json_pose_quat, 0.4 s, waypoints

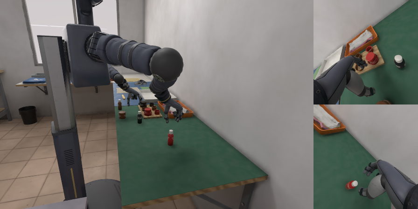R 390 -288 155, 0 0 -100, 99 -11 0, 44, tips 15 18 124, 23 76 125, 6 77 126, -10 40 66, -21 39 60. L 373 172 109, 1 -1 -100, -99 12 -1, 71, tips 15 -4 125, 24 -90 126, 6 -90 125, -10 -40 66, -21 -39 59. Base. Camera -120 -930 522, 51 80 -33, 85 -53 3
{"right": {"position": [0.390, -0.288, 0.155], "rotation": [0.001, 0.746, 0.666, -0.002], "gripper": 0.044, "thumb": [0.015, 0.018, 0.124], "index": [0.023, 0.076, 0.125], "middle": [0.006, 0.077, 0.126], "ring": [-0.010, 0.040, 0.066], "little": [-0.021, 0.039, 0.060]}, "left": {"position": [0.373, 0.172, 0.109], "rotation": [0.000, 0.664, -0.748, 0.005], "gripper": 0.071, "thumb": [0.015, -0.004, 0.125], "index": [0.024, -0.090, 0.126], "middle": [0.006, -0.090, 0.125], "ring": [-0.010, -0.040, 0.066], "little": [-0.021, -0.039, 0.059]}, "base": [0.000, 0.000, 0.000]}

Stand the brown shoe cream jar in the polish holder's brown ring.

{"right": {"position": [0.390, -0.288, 0.156], "thumb": [0.015, 0.017, 0.125], "index": [0.023, 0.077, 0.125], "middle": [0.006, 0.077, 0.125]}, "left": {"position": [0.290, 0.201, 0.101], "rotation": [0.001, 0.664, -0.748, 0.003], "gripper": 0.072, "index": [0.023, -0.090, 0.126], "middle": [0.006, -0.090, 0.126], "little": [-0.021, -0.039, 0.060]}}
